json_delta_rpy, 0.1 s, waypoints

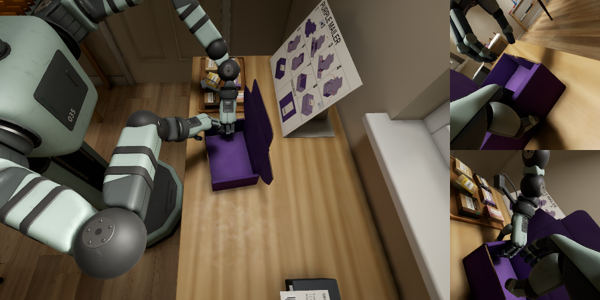R 447 4 899, 25 12 -96, 79 55 27, 39, tips 13 13 104, 18 65 105, 3 65 105, -11 66 102. L 504 77 811, -1 -5 -100, -1 100 -5, 3, tips 15 -33 104, 19 -49 105, 3 -48 103, -10 -47 99. Base. Camera 501 -372 1476, 0 48 -88, 100 -1 0

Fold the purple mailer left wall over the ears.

{"right": {"position": {"x": -17.2, "y": 54.6, "z": -14.3}, "rotation": {"roll": 3.6, "pitch": -2.0, "yaw": -14.0}, "grip": 0.48, "thumb": {"thumb_x": 0.3, "thumb_y": 0.1, "thumb_z": 0.0}, "index": {"index_x": -0.1, "index_y": -1.3, "index_z": 0.0}, "middle": {"middle_x": 0.1, "middle_y": -0.6, "middle_z": -0.1}, "ring": {"ring_x": 0.0, "ring_y": -0.4, "ring_z": 0.0}}, "left": {"position": {"x": -0.1, "y": 0.5, "z": -0.8}, "rotation": {"roll": 0.0, "pitch": -0.1, "yaw": 0.2}, "grip": 0.00, "thumb": {"thumb_x": -1.6, "thumb_y": -29.2, "thumb_z": -16.1}, "index": {"index_x": -2.8, "index_y": 19.8, "index_z": -10.0}, "middle": {"middle_x": 0.7, "middle_y": 7.9, "middle_z": -3.7}, "ring": {"ring_x": -0.3, "ring_y": 2.7, "ring_z": -1.5}}, "base": {"forward": 0.2, "left": 0.2, "turn_left": 0.0}}
